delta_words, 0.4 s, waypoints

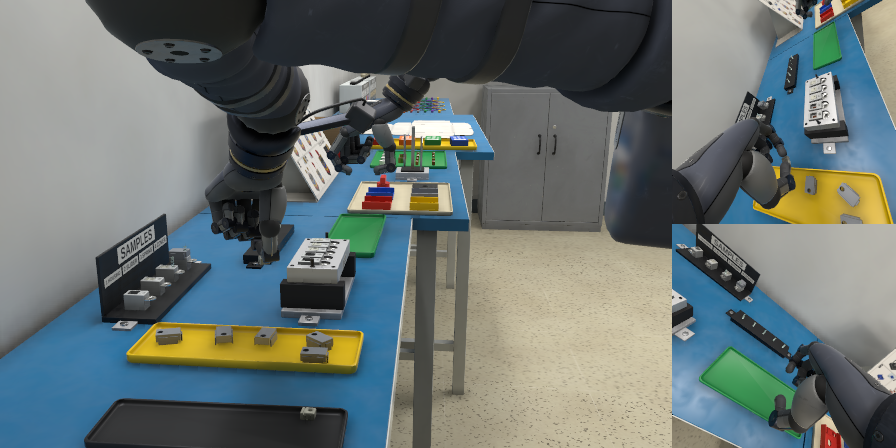R 44 221 1150, 0 100 0, -99 0 13, 22, tips 17 21 107, 17 72 108, 6 44 74, -10 41 66, -21 39 60. L -87 240 743, 0 100 -1, 38 -1 -92, 2, tips 18 -34 107, 20 -57 108, 7 -45 63, -10 -43 56, -22 -42 51. Base. Camera 331, 0 26 97, 100 1 0

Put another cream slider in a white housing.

R up 1 open 1t500500499i500500500m500500500r500499500l501500499 L right 30 up 1 away 66 ccw 34 close 2t501492496i501508496m500500501r500501500l500500500 B500500500
